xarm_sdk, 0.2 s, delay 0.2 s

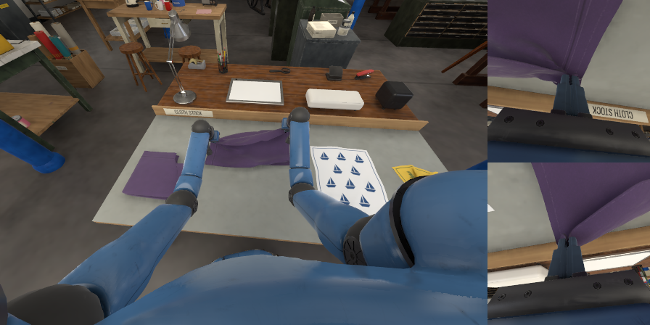R 698 -375 964, 53 -15 -83, 28 96 0, 4. L 740 28 916, 49 -14 -86, 28 96 0, 3. Base. Head -11 55. Camera 102 -14 1586, 56 -11 -82, -20 -98 0
right.set_servo_cartesian([697.5, -375.0, 963.5, 179.8, 33.4, 163.6])
right.set_gripper_position(35)
left.set_servo_cartesian([740.1, 27.6, 916.3, -179.9, 30.5, 163.6])
left.set_gripper_position(27)
base.move(0.0, 0.0, 0.0)
head.move(-11.3, 55.1)

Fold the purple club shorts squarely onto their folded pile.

right.set_servo_cartesian([708.2, -378.5, 954.1, 179.8, 33.0, 163.7])
right.set_gripper_position(20)
left.set_servo_cartesian([746.6, 26.2, 911.0, -179.9, 30.0, 163.6])
left.set_gripper_position(7)
base.move(0.1, 0.1, 0.0)
